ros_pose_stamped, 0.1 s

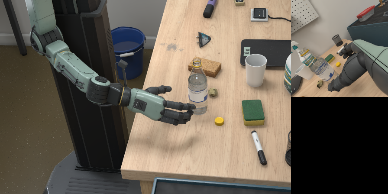R 204 438 102, -63 66 -41, 72 69 -1, 105, tips 19 -6 149, 27 118 150, 5 118 150, -16 119 145. Camera 1369 639 1153, -73 -19 -66, -17 98 -10
pose: {position: {x: 0.2039, y: 0.4380, z: 0.1022}, orientation: {x: -0.332, y: -0.771, z: -0.210, w: 0.501}}
gripper: {position: 0.1052}
thumb: {thumb_x: 0.0194, thumb_y: -0.0060, thumb_z: 0.1485}
index: {index_x: 0.0272, index_y: 0.1182, index_z: 0.1497}
middle: {middle_x: 0.0052, middle_y: 0.1183, middle_z: 0.1498}
ring: {ring_x: -0.0162, ring_y: 0.1190, ring_z: 0.1454}

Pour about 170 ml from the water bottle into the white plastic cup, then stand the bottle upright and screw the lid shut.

pose: {position: {x: 0.1998, y: 0.4376, z: 0.0976}, orientation: {x: -0.324, y: -0.769, z: -0.212, w: 0.508}}
gripper: {position: 0.1050}
thumb: {thumb_x: 0.0196, thumb_y: -0.0060, thumb_z: 0.1485}
index: {index_x: 0.0272, index_y: 0.1182, index_z: 0.1493}
middle: {middle_x: 0.0052, middle_y: 0.1185, middle_z: 0.1498}
ring: {ring_x: -0.0162, ring_y: 0.1188, ring_z: 0.1454}
